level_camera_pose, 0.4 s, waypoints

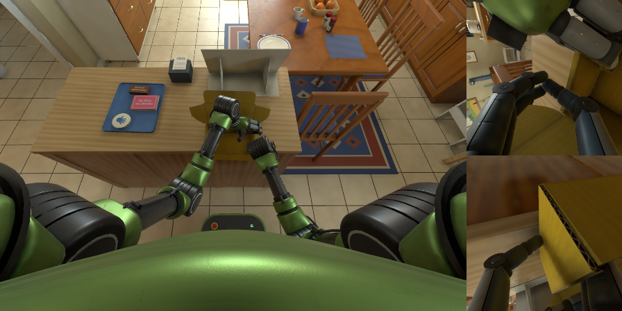R 101 791 397, -29 84 46, -96 -28 -9, 7, tips 0 -9 144, 12 14 145, -12 14 146. L 116 707 436, 81 59 6, -59 81 4, 0, tips 0 6 145, 12 -4 146, -12 -4 146. Base. Head 0 66. Camera 1635, 0 91 41, 100 0 0
R525698349471584546404472491007t500500500i500500500m500500500 L529677359581559506441581504000t500500500i500500500m500500500 B500500500 E500500

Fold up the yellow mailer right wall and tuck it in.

R525698349471584546404472491000t500503499i500497499m500496499 L528681360581559508441581502000t500498499i500502499m500502499
